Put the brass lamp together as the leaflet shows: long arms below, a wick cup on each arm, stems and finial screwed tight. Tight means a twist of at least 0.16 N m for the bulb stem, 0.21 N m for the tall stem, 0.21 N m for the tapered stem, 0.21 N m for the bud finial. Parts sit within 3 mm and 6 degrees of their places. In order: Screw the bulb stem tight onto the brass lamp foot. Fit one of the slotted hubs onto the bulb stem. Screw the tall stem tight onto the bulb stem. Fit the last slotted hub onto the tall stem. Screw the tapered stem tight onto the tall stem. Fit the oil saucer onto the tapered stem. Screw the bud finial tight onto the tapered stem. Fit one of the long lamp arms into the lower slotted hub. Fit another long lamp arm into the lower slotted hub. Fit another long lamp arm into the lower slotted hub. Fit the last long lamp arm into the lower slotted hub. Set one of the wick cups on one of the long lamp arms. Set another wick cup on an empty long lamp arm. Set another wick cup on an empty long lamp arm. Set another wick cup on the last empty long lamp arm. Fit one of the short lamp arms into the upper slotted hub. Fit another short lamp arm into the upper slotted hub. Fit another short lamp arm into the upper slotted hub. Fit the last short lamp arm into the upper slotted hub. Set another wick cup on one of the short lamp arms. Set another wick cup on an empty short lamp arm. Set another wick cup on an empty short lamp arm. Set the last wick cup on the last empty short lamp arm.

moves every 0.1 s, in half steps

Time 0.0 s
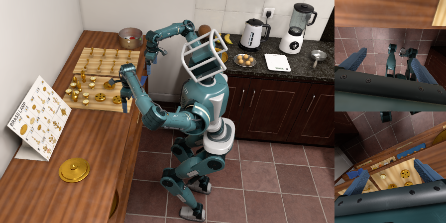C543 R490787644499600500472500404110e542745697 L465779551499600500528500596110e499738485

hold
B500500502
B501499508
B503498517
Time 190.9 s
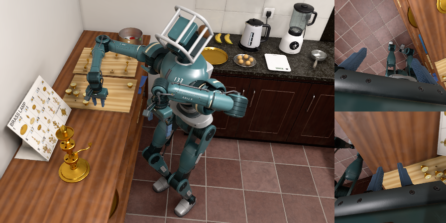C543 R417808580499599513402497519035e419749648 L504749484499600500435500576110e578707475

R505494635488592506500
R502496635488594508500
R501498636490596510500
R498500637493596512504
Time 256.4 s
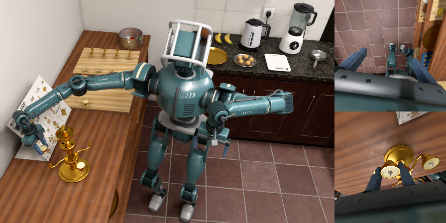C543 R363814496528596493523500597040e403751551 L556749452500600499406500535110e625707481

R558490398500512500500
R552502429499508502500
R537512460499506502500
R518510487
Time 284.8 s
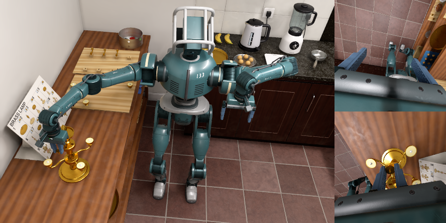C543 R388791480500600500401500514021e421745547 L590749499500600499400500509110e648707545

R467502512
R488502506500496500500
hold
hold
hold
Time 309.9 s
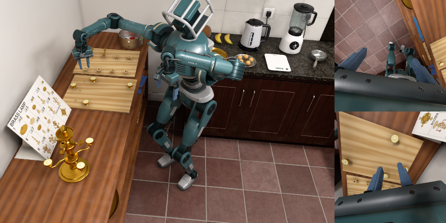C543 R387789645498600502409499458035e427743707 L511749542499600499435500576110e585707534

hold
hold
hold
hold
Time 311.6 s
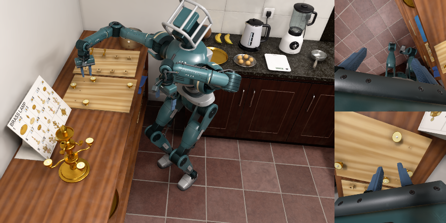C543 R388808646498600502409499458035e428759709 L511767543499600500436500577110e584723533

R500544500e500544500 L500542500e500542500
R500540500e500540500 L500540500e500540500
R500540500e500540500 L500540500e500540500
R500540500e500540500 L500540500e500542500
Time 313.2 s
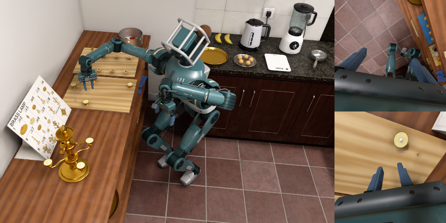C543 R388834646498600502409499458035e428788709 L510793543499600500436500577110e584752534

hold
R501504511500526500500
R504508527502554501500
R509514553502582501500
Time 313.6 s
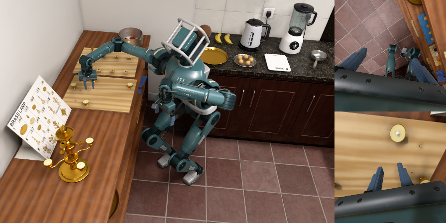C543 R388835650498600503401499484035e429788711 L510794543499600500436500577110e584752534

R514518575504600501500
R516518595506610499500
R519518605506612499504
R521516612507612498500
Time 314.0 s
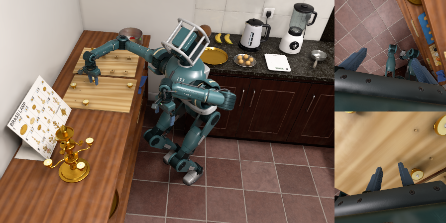C543 R392839671502600506420498561039e435792725 L510794543499600500436500577110e584752534

R522514617507614495500
R519510620505614494500
R519508620505612494500
R518506622503612493500
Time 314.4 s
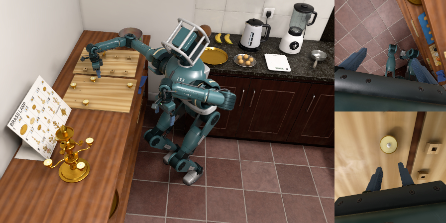C543 R396841697511599503493498600039e447797740 L510794543499600500436500577110e584752534

R515502622501610493500e562524550
R512498622499610492500e559526542
R509498623499612492500e554526535
R505496619496610492500e550514530
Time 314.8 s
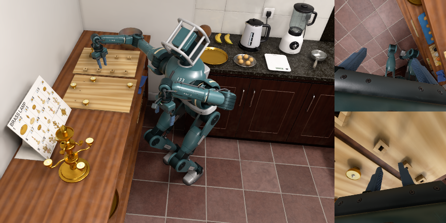C543 R399841724515598490569497573039e460802749 L510794543499600500436500577110e584752534

R501494624495612493500e547498527
R494488626494612495500e538480523
R488484627495610496500e529480515
R483482630493610499500e514490508
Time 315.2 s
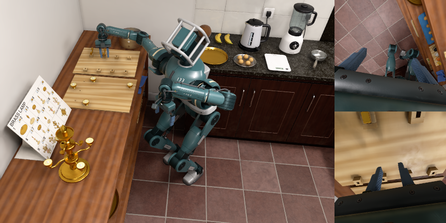C543 R398838751504597476600496498039e468800754 L511794543499600500436500577110e584752534

R478482633492610501500e502494501
R473482632492606504500e487494494
R471484623495598503500e470490486
R476494594498574503500
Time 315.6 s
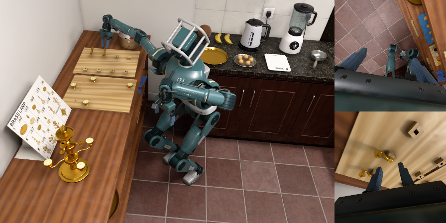C543 R393835778483595474571494430039e466798753 L510793543499600500436500577110e584752534

R481504559499546504500
R489506530500522503500
R493502509502506501500
hold
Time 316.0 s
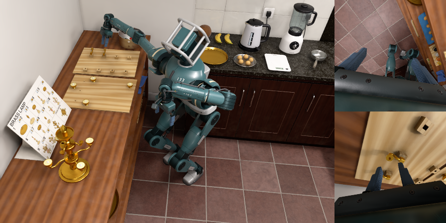C543 R391836783478595477560494420039e462797751 L510794543499600500436500577110e584752534

hold
R500500500
hold
R501500498
R500500497
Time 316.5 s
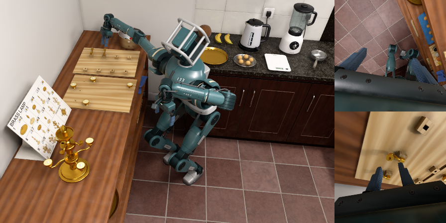C543 R391836783478595477561495421039e462797751 L510794543499600500436500577110e584752534

hold
hold
R502522497
R505544494
R504552495
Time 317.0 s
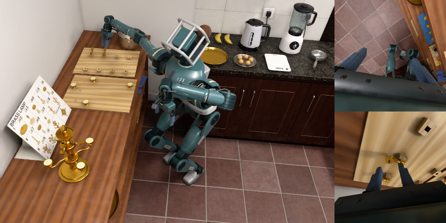C543 R392840782478595477561495421039e465799753 L510794543499600500436500577110e584752534

R502546497500500500461
R501528498
R502510501
R499502502
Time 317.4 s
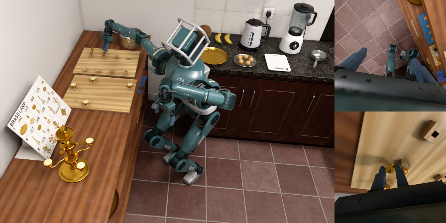C543 R392847782478595477560495420022e467801753 L510794543499600500436500577110e584752534

hold
hold
hold
hold
R500482500
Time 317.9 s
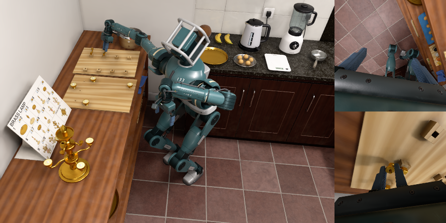C543 R392847782478595477561495421021e466801753 L511794543499600500436500577110e584752534

R498462499
R498450496
R496448489
R489446468e497494500
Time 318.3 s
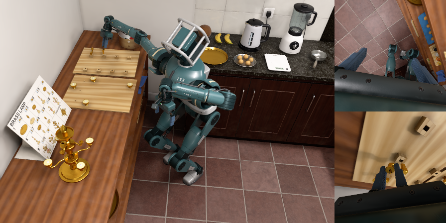C543 R391837781478595477560495420021e466798753 L510794543499600500436500577110e584752534

R482446452e493498499
R482456455
R488470467
R494486485
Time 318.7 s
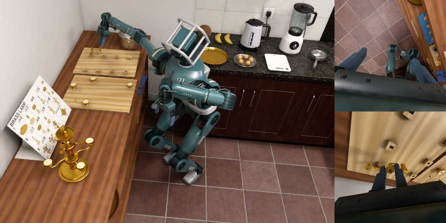C543 R388828773478595477560495420021e465797752 L510794543499600500436500577110e584752534

R498494496
hold
hold
B500500501
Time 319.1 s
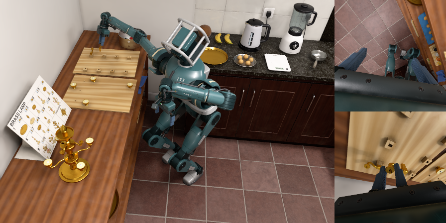C543 R388827772478595477561495421021e464797752 L510794543499600500436500577110e584752534

B502501508
B506503520
B509506535
B512508548
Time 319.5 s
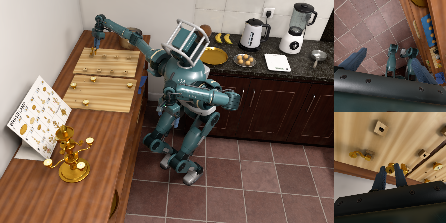C543 R378827757480595475566495425021e458797745 L517794537499600499430500572110e590752534

B515510559
B517511567
B518512572
B519512574
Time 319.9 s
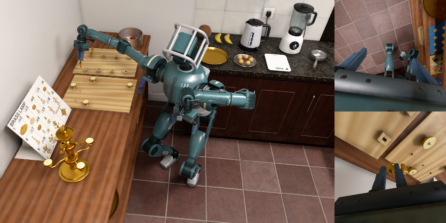C543 R357827712485595472580495440021e439797718 L538794525499600499417500556110e609752536

B518512572
B517511568
B515510561
B513508551
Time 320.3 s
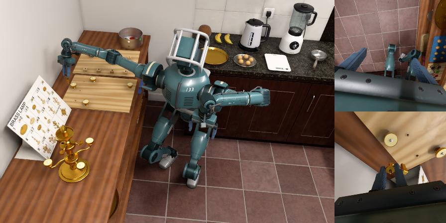C543 R346827665491595470590495457021e424797685 L560794517499600499408500539110e628752542

B510506538
B506504524
B502502510
hold
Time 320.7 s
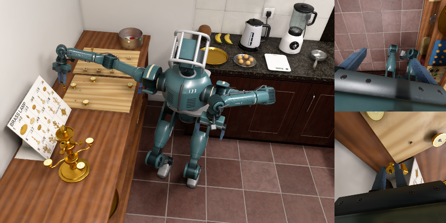C543 R345827650493595469593495463021e421797672 L568794516499600499406500533110e636752546

hold
hold
hold
R513502474500494500500
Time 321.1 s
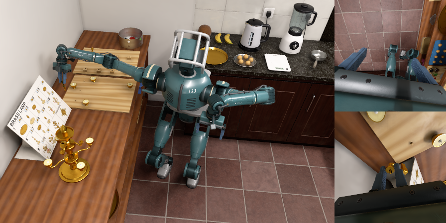C543 R345827650493595469593495463021e421797673 L567794516500600499406500533110e635752546

R529506444500486500500
R547508412500476500500
R561508392498466499500
R571506383498458499500
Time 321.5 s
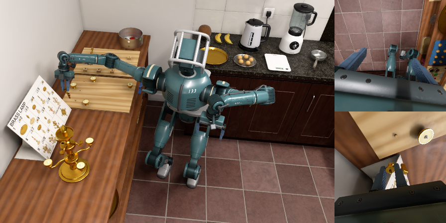C543 R356829631499595469598496482021e423798676 L567794516500600499406500533110e635752546

R575502381500452500500e493504487
R578500383500444500500e483504473
R581496386500436500500e477500461
R583490390498428499500
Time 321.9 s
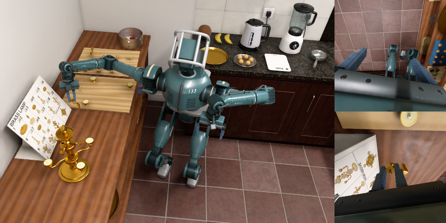C543 R372829606511595471597496525021e420799671 L567793516500600499406500533110e635752546

R586486392500420500500
R587484398500410500500
R586480405500402500500
R577478416500396500500
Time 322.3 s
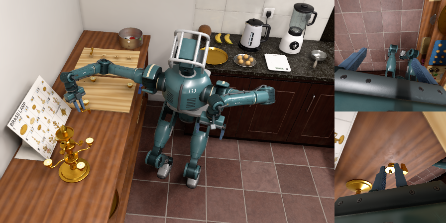C543 R391825584526595485558496581021e413796657 L567794516500600499406500533110e635752546

R566476430500398500500
R547478448500416500500
R532482464498432499500e493484441
R520484475498442499500e500472459
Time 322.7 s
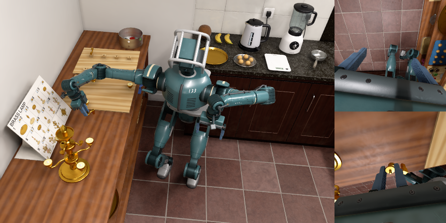C543 R400821574531595503501497600021e410794640 L567793516500600499406500533110e635752546

R515484478499446502500e502456466
R512484479499446502500e503458464
R512480476500436500500e508450461
R509476469500416500500e514438447
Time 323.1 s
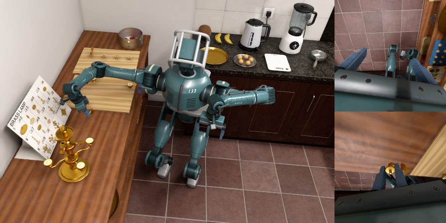C543 R403817569526595516457497590021e411784631 L567794516500600499406500533110e635752546

R503468464497400500500e520430437
R497466462498390499500e526434436
R488468460498390499500e527446440
R482468458497390500500e525460446
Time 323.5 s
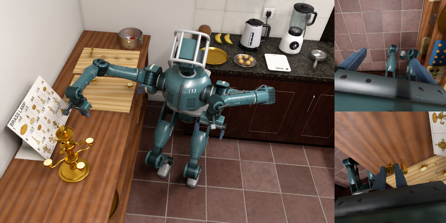C543 R401810560508596529405498532021e416770618 L567794516500600499406500533110e635752546

R478466454497390500500e523472455
R476464450498388499500
R477466446501388498500
R477466443500390500500
